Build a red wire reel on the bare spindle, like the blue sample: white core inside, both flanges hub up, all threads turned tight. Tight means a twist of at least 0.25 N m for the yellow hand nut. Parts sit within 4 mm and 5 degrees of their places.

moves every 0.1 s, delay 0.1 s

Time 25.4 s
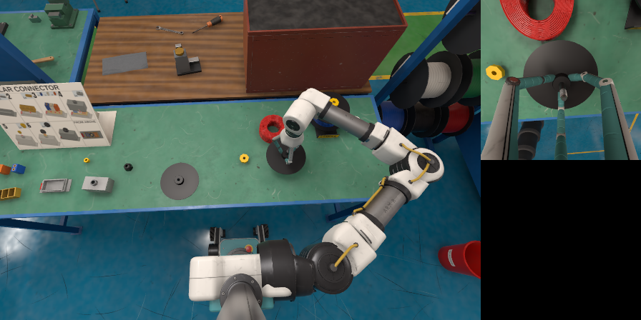C569 R545733342505600499586495450032t500480698i519513699m480513699e619659299

R498519499e501505499
hold
R498503499
hold
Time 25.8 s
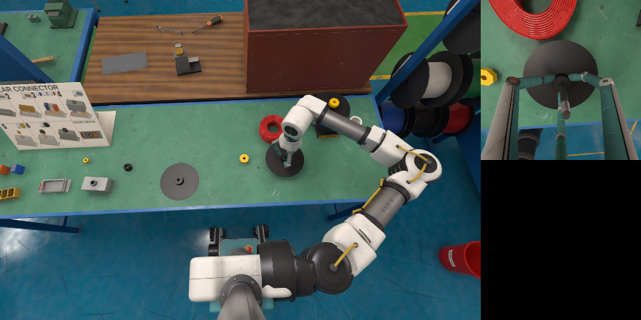C569 R545739342505600499586496450032t500480698i519513699m480513699e618661299

Rt500533487i455472474m546472475
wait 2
Rt500517495i476485490m524485491
Rt500501500i499500500m500500501
R498498499t500499500i501500500m499500500
R499496499t500498500i501500500m499500500
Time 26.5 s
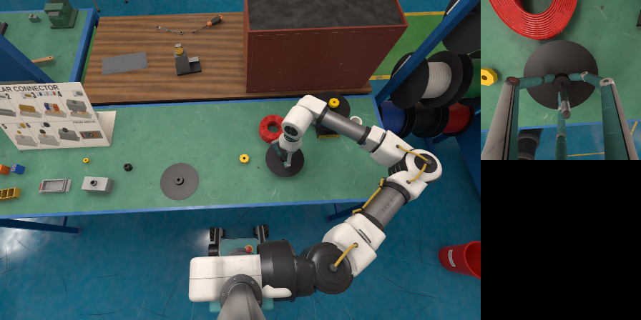C569 R545739342505600499586496450035t500479698i520514700m479514700e619661299

R499486499t500498500i501500500m499500500
R501473500501500499500t500498500i501500500m498500500
R510460504504503499500t500491500i507504499m493503499
R521455508508506498500t500485501i512506500m488506500
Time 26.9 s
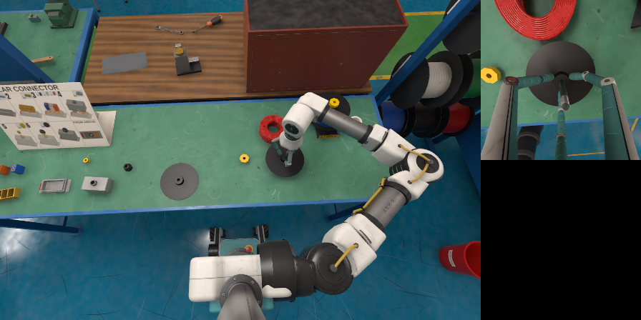C569 R545734342505600500586496450040t500476698i522515700m476515700e619660299

R535460514513510498500t500482501i515507500m486508500
R544469518517513498500t500486501i512506500m489506500
R551477522519515499500t500492500i507503500
R555481524519515500500
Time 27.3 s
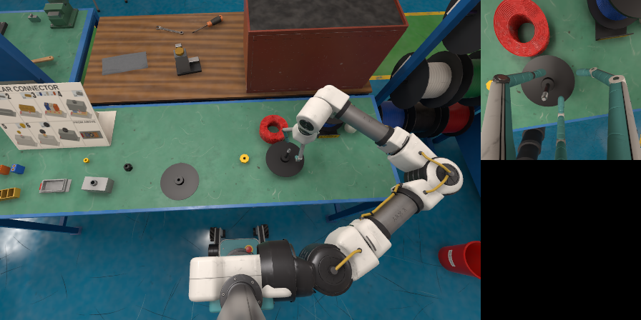C569 R558722348508599514580503440077t500456700i539523699m461523700e625655291

R558484525518516503500
R560488526517516505500
R562492527515516508500
R563494528514516510500
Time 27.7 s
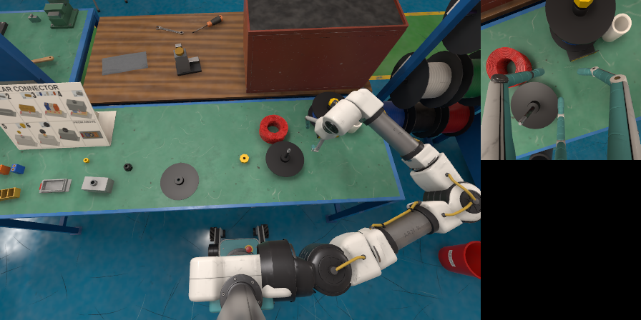C569 R577717358508594533567519428080t500454699i540523700m460523699e634655275

R563498529511515512500
R564501529510515514500
R564504530507514516500
R564507530506514517500
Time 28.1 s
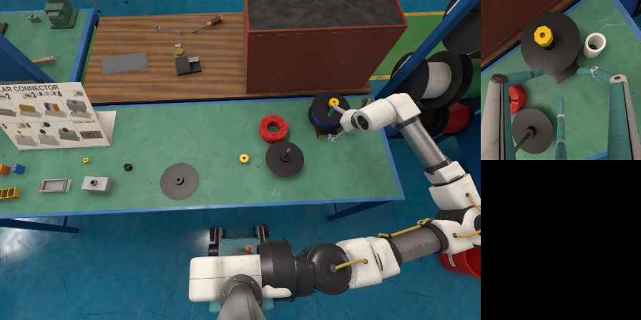C569 R599717369502590543549537421080t500454699i540523700m460523699e638657260

R563510530503513518500
R560512528502512518500
R551511524500510516500
R539509518500508513500
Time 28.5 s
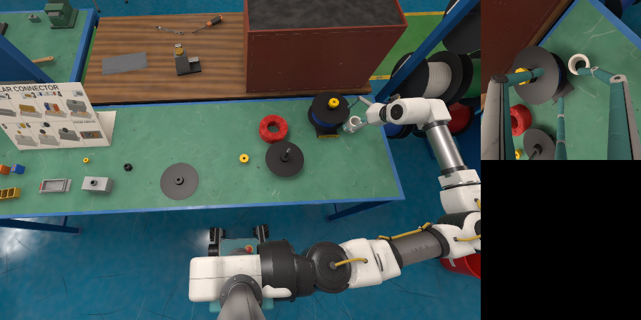C569 R619720379489588546528547416080t500454699i540523700m460523699e639658257

R524506512500505509500
R513503506500503505500e499500506
R506501502e499498504
hold
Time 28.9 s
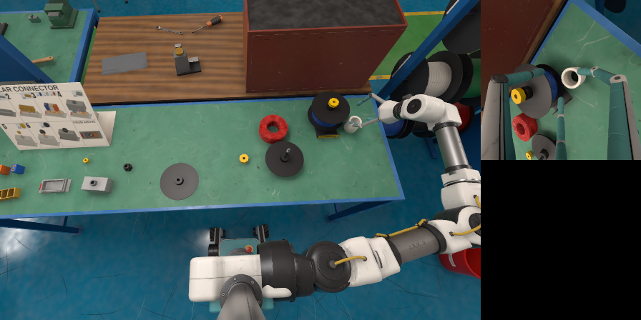C569 R627723383482587547517549415080t500454699i540523700m460523699e638660259

R499498499
hold
hold
hold
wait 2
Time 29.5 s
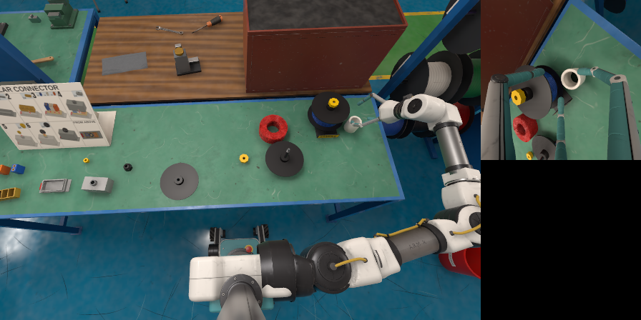C569 R628723384483587547517549415080t500454699i540523700m460523699e638659260

R498498498
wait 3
R499511499497500499500
R500525499494500498500
R499541499494500498500
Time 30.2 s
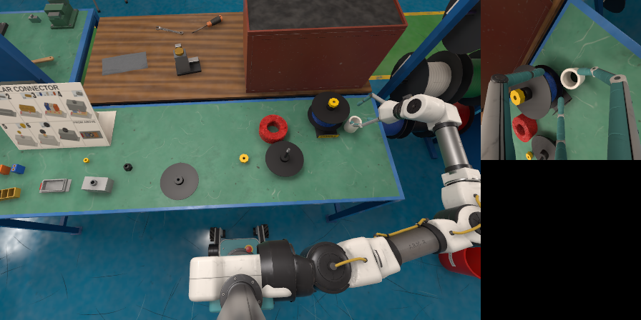C569 R628725384483587546517548414080t500454699i540523700m460523699e638659260

R499547499
R499540498
R500527498
R499513499
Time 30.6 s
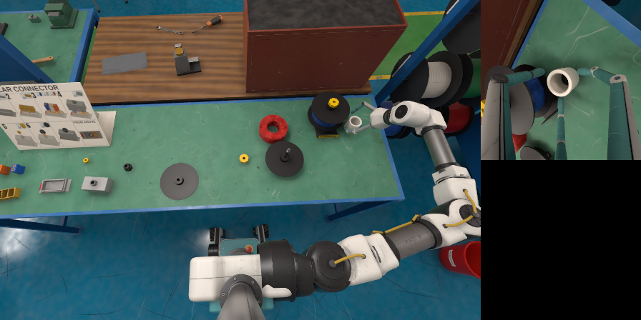C569 R628740383484590542518544412080t500454699i540523700m460523699e637662264

hold
hold
hold
Rt500503500i497499500m502498500
Rt500508500i493496500m507496500
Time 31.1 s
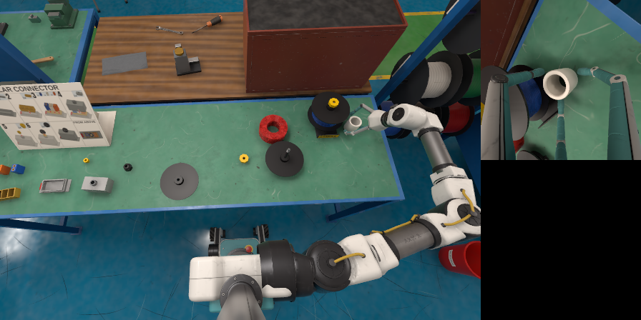C569 R628742383484590542518544412080t500454699i540523700m460523699e637663264

Rt500512500i490494500m510494500
Rt500512500i490494500m510494500
Rt500505500i495497500m505497500
R499496499t500511497i484491496m515491496
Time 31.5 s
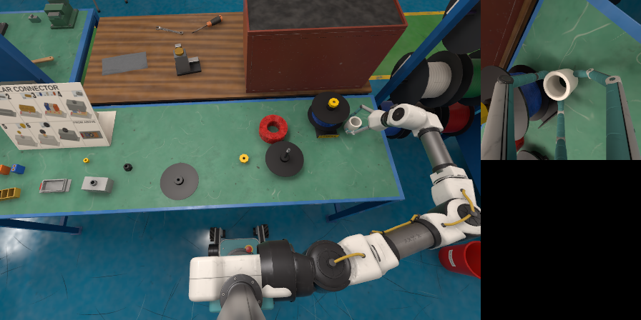C569 R628742383484590542518544412059t500465700i531518700m469518700e637663264

R499486499t500525492i467481488m533482488
R499473499499499499500t500535488i454473480m545475481
R498455499499497499500t500531490m545476481
R498441499498494498500
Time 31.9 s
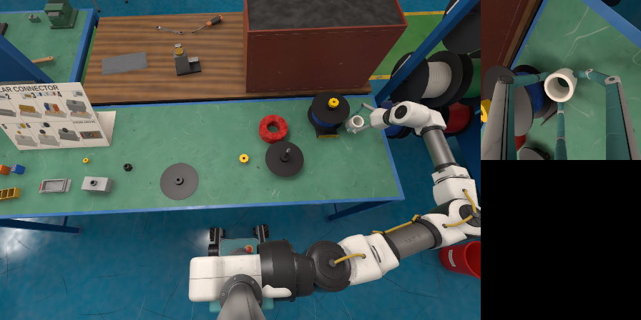C569 R628737383484590541519543412052t500471697i530517699m471516699e637662263

R499433499498492498500i454474480m545476481
R498429499498491498500
R494430497498491498500
R486434493498491498500e497483512
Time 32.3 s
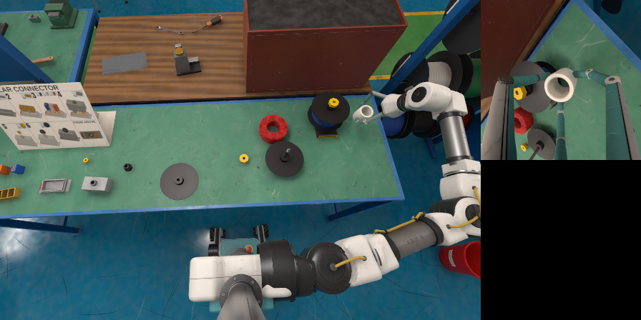C569 R628716383483591538527541413052t500471697i530517699m471516699e636659265

R470450485497490498500e498486504
R455468477497490498500t500528491i454475480m546477481e500493497
R444485471497490498500e503499491
R440493468498491498500
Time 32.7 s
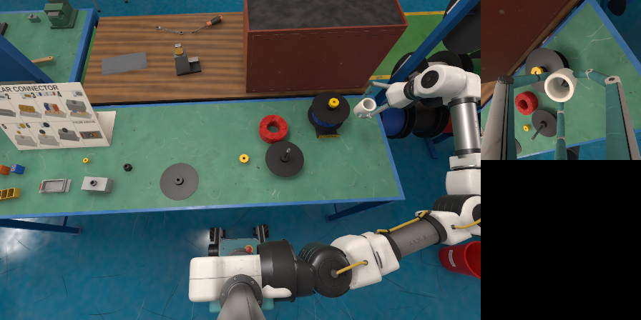C569 R618700378481592533538538416052t500471697i530517699m471517699e636654267

R438497468498491499500
R438499468498491499500
R438501468498491499500i453476480m546478481
R438502468498491499500
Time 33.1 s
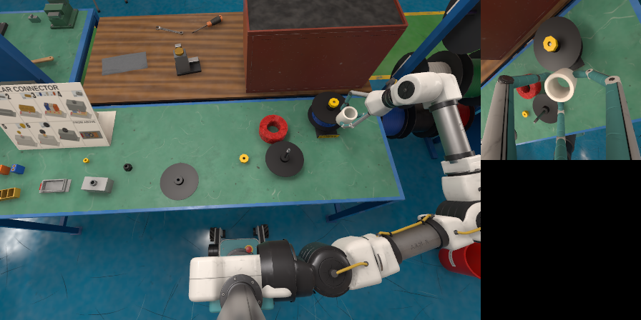C569 R597700367480593529547536419052t500471697i530517699m471517699e637654264

R438502468498491500500
R438503468498491500500
R438503468498491500500t500527492i452476479m547478480
R438503468498491500500e497497511
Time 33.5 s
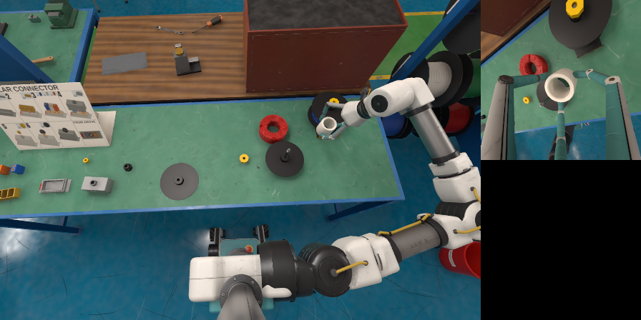C569 R576701357478594526556534424052t500472697i530518699m471517699e637654264

R438503468498491500500e495497514
R440503469498491500500e494495517
R447503472498492500500
R457502478498494500500m548479480
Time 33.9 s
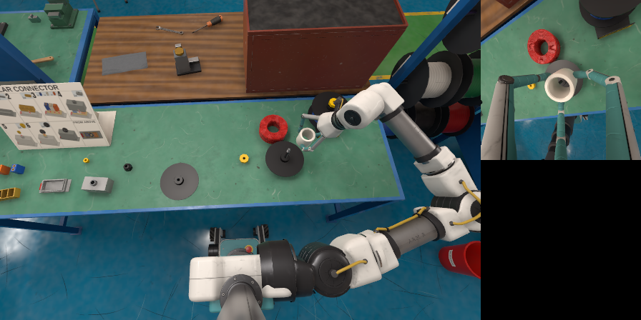C569 R556703346476595521563532429052t500472697i529518699m471517699e635653270

R471500485499496500500
R482500490
R491499494
R495499497499499501500
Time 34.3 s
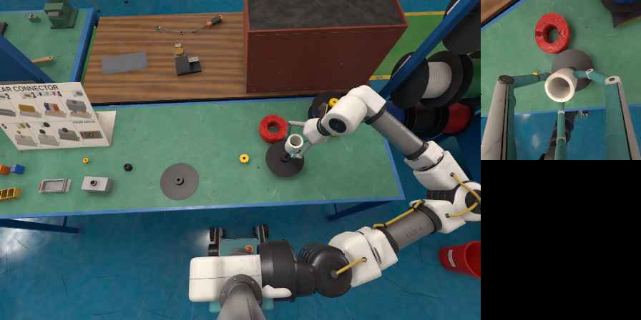C569 R546703341476595519567531432052t500472697i530518699m471518699e633652275

Rt500526493i451477479m548479480
hold
hold
hold
